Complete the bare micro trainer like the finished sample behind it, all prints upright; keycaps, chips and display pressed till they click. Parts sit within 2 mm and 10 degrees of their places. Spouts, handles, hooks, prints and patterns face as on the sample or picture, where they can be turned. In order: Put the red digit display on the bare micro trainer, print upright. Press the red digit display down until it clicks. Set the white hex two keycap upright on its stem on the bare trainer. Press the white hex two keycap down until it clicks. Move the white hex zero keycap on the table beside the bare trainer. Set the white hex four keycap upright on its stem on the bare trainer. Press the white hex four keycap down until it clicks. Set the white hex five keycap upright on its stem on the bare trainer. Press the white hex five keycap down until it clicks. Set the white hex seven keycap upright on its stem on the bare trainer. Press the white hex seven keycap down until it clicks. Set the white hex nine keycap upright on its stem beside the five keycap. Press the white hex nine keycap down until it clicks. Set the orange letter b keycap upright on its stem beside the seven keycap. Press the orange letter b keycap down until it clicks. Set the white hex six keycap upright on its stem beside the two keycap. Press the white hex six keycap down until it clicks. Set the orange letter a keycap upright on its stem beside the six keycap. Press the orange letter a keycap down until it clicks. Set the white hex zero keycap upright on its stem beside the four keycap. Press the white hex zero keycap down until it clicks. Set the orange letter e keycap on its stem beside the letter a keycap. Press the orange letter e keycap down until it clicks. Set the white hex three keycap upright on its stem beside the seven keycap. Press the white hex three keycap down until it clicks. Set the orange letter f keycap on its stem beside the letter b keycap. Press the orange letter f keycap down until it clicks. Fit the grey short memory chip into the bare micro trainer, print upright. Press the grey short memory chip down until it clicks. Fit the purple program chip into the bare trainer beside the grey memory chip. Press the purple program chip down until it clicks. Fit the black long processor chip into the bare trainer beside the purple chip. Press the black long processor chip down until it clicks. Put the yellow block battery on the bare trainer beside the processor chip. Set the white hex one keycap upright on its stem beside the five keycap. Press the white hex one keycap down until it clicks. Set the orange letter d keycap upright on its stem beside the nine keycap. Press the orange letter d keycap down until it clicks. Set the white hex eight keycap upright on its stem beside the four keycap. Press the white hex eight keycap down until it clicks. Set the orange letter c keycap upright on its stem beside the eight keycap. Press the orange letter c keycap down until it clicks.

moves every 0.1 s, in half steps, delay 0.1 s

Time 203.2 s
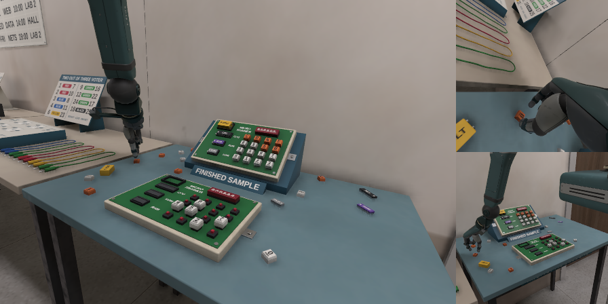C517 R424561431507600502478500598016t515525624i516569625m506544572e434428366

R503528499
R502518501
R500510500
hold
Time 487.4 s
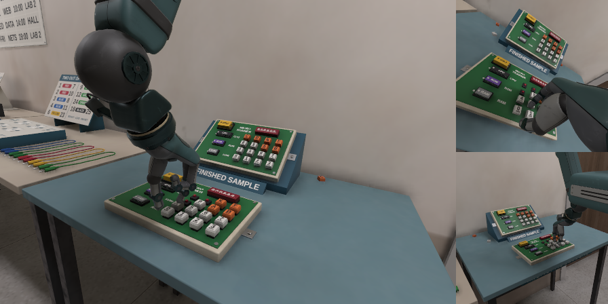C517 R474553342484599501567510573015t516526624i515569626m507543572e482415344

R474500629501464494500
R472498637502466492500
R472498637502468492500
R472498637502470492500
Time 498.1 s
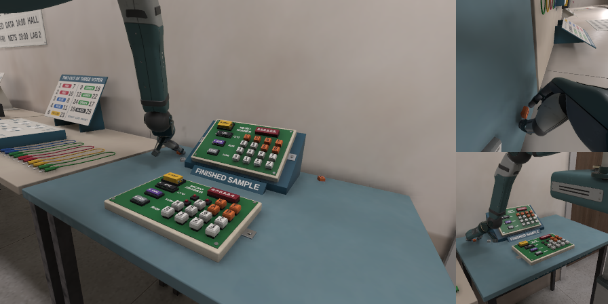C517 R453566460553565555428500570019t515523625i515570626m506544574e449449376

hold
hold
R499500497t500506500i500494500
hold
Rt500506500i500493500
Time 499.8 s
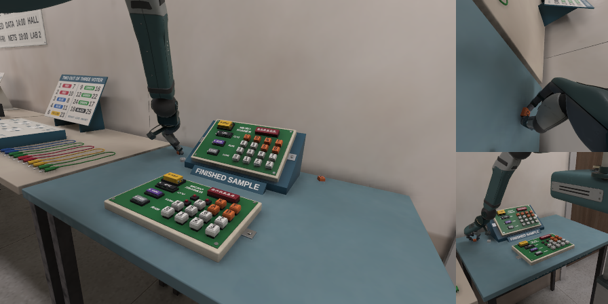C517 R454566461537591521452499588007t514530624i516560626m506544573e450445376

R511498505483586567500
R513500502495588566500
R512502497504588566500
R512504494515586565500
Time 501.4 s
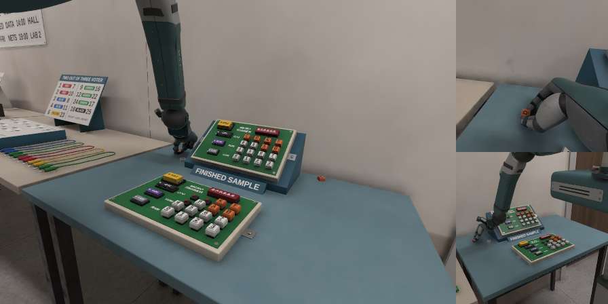C517 R455566460457582539567500574007t515530625i515560626m506544573e457448375

R493494510469444450500t499495500i499505500
R490494511471428440500t499491499i499511499
R487494509478416434500t499492500i500508500
R487496505486408431500t500498500i500505500
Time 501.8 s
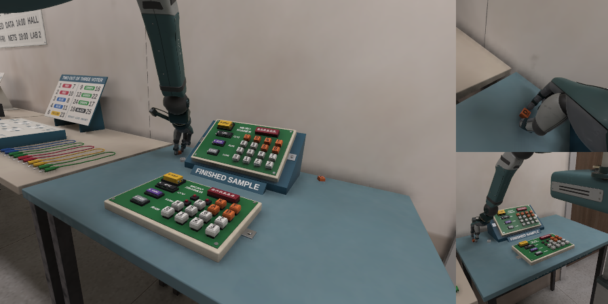C517 R454566461482598507530499595017t515524624i515567625m506544574e456445376

R487498500499406428500i500501500
R487502496510406427500
R486504491523412429500
R487506489531424431500t500501500
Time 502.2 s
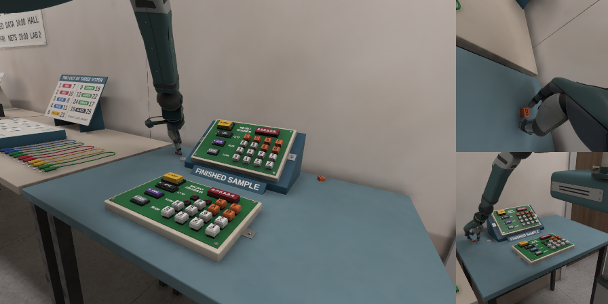C517 R453566461528595512465499593019t515523625i515569625m506544574e452445376

R490506489536440439500m500500501
R494508488535456450500
R497506492530472465500
R498506495521484479500
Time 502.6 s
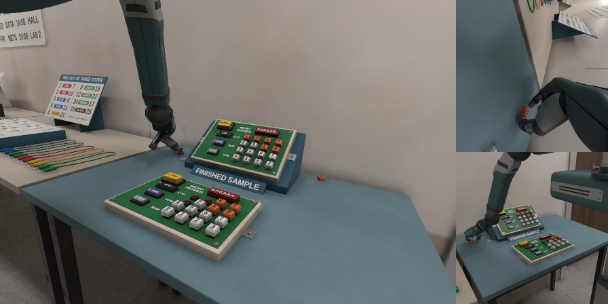C517 R452566460551572548431500572018t515524625i515570625m506544575e449446376

R501502498511492490500
hold
hold
R500500500500500500500
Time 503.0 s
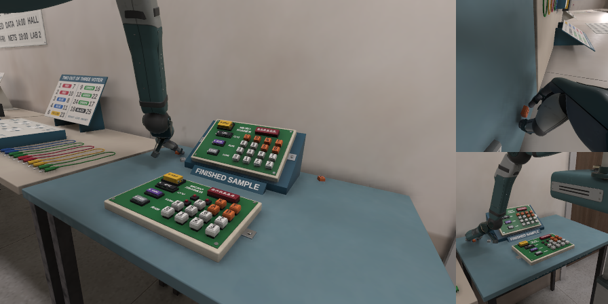C517 R452566460553564556427500569018t515524625i515570625m506544575e448450375

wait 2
R498500499t500506500i500495500
R496500498
Ri500495500
Rt500505500i500494500
Rt500504500i500495500
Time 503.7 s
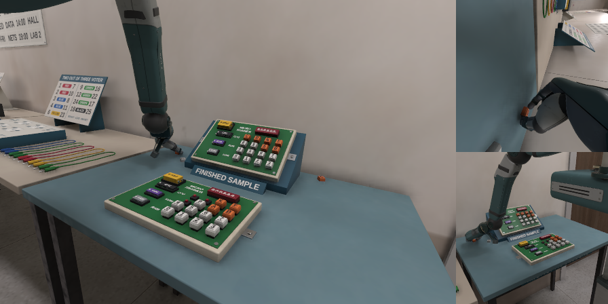C517 R452566460553564556427500569011t515529625i515565626m506544575e448450375

Rt500505500i501494500
Rt500501499i500498499
R500500500499500502500m500500499
R502500501492504507500m500500498
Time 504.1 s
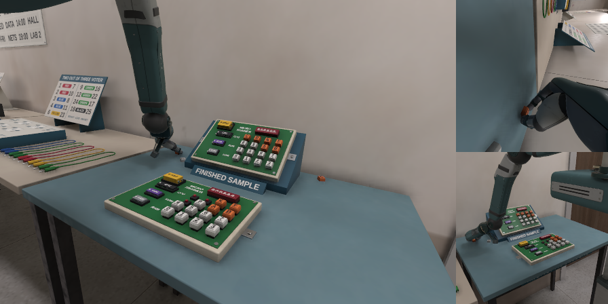C517 R452566460553564556427500569006t515532625i516561626m506544575e448450375

R503498504484510515500t500501500
R503496508475522530500
R504494511466536544500
R506494510462554557500i500499500
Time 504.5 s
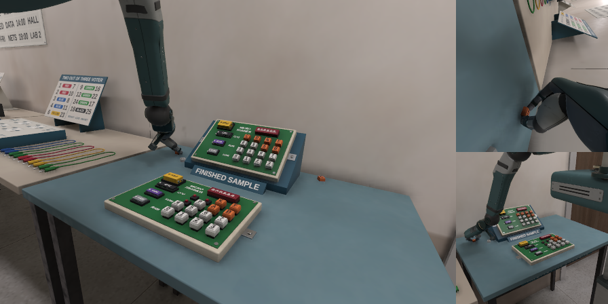C517 R452566460547578541435499576007t515531624i515561625m506544573e449447376

R508494511464570565500
R512496508473580569500
R511500505481584567500
R511500501492578558500
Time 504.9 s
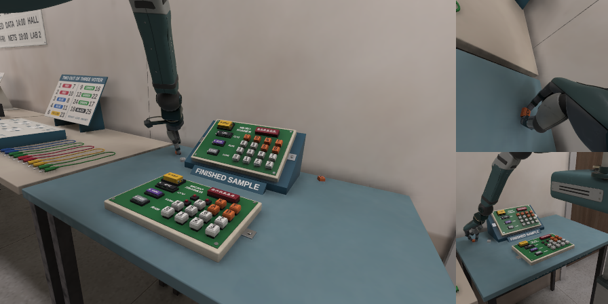C517 R453566461522597508473499596007t515531625i515561625m506544573e452445376

R509502500499566548500
R507502499503548535500
R505502498505532522500
R503500499504516511500
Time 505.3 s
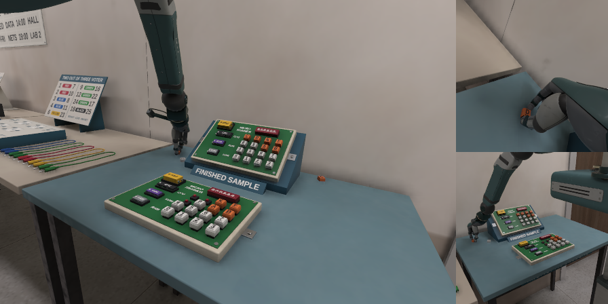C517 R453566461489599502520500598007t515531625i515561625m506544573e454445376

hold
hold
R500500500498492495500
R497498501497484488500t500501500i500499500
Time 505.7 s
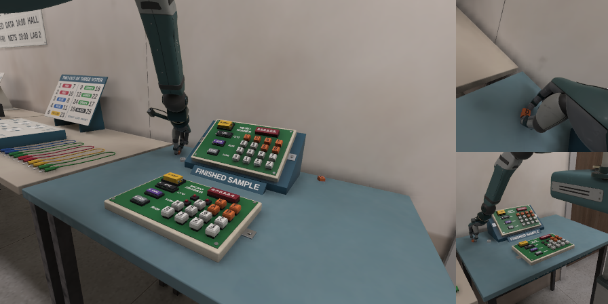C517 R453566461484599504526500596007t515531625i515561625m506544573e455445376

R495498502497470479500t500499500i500501500
R493498501497462474500t500496500i500504500
R495500502498466477500t500494500i500506500
R496500500500476482500t500496500m500500501
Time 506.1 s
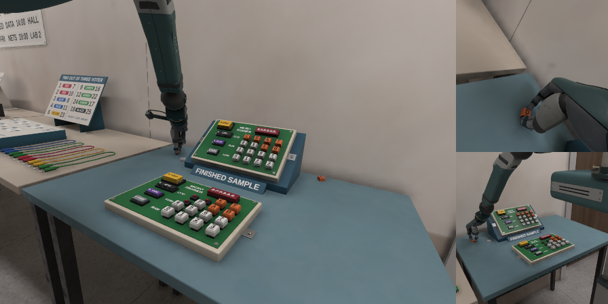C517 R453566461499600500506500600010t515528625i516563625m506544573e454445376

R498500499500486491500
hold
hold
hold
R500498500501498498500t501507500i500495500
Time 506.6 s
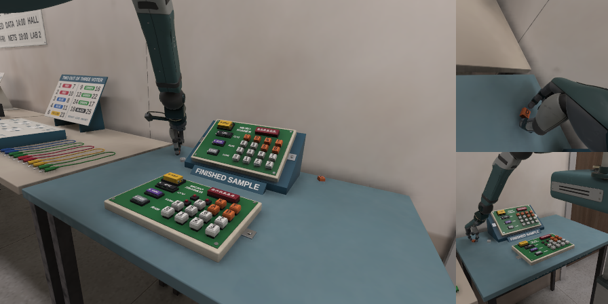C517 R453566461505600500497500600015t515525625i516567625m506544574e453445376

R498496499500494496500
R498496499t500507500i500495500
Rt500506500i500495500
R500500500t499505500i500495500
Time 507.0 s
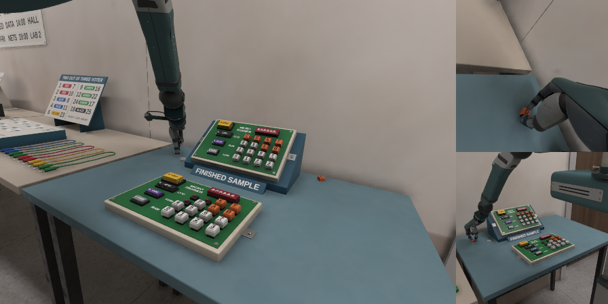C517 R453565461507600500494500600007t516532625i516563626m506544574e453445376

Rt500501499i500498499
Rt500501499
Rm500499499
hold
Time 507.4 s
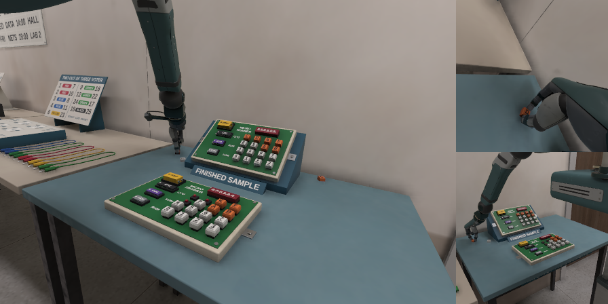C517 R453565461507600500494500600005t515533625i515561625m506544574e453445376

Ri500499500
hold
R500498500m500500499
hold
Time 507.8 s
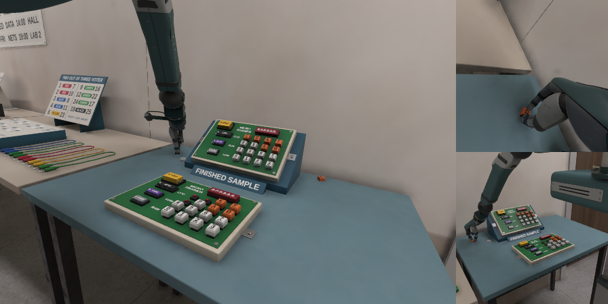C517 R453565461507600500494500600004t515533624i515561625m506543573e453445376

R500496500
R501490498
R503470490
R502450477
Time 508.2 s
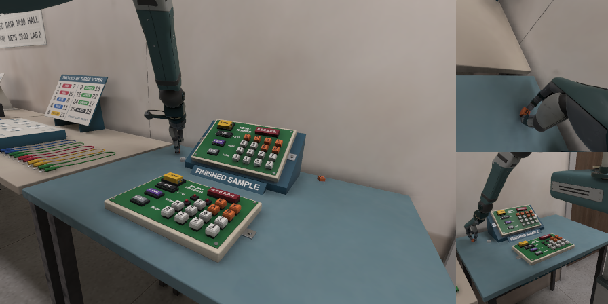C517 R453564461507600500494500600005t515533624i515561625m506544572e453444376

R501438447500502500500
R502442412499504502500
R505464383499506502500
R509486365498506504500
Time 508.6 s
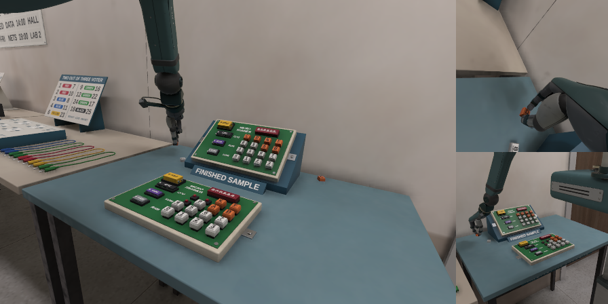C517 R453554451506600501496500600005t515533624i515561625m506544572e453426375

R517500357498508504500
R526500357498510504500
R540500362499514502500
R553502366499518502500
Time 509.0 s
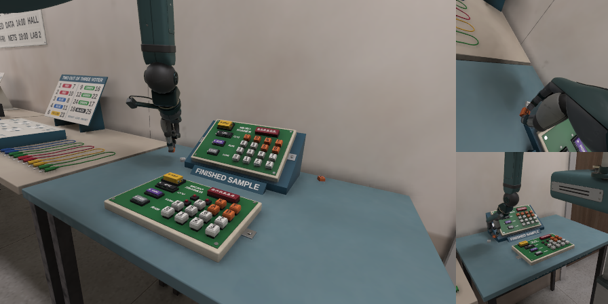C517 R457552419504600501503499600005t515533624i515561625m506544572e456414372

R565502369498522504500
R569502374499526502500
R574500373499528502500
R576502374499532502500
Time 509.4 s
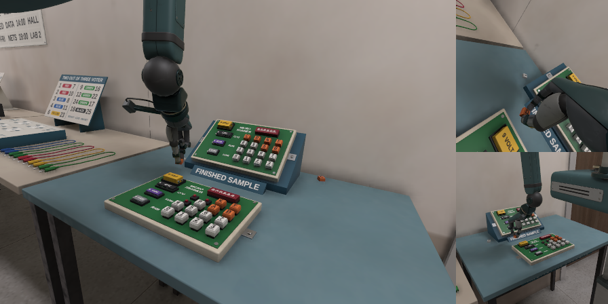C517 R469552393503600500519499598005t515533624i515561625m506544572e466411370

R577500375499534502500
R574502378499536502500
R567502388499536502500
R557504408500532500500
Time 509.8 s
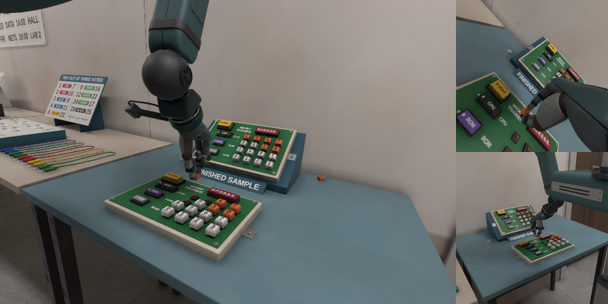C517 R483552368501600500542500591005t515533624i515561625m506544572e483414365

R538514439498522499500
R522524468498512499500
R511520487
hold
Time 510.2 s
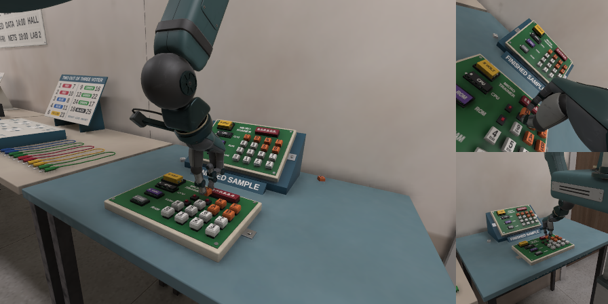C517 R490555358501600499554500584005t515533624i515561625m506544572e495420360

hold
hold
hold
R499504502
R499508502
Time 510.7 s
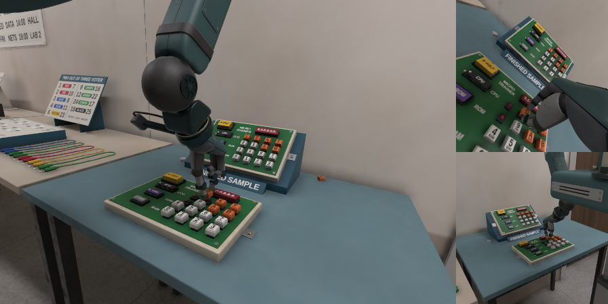C517 R490555357501600499554500584005t515533624i515561625m506544572e496421360

R500512500
R500512500
R500510500
hold
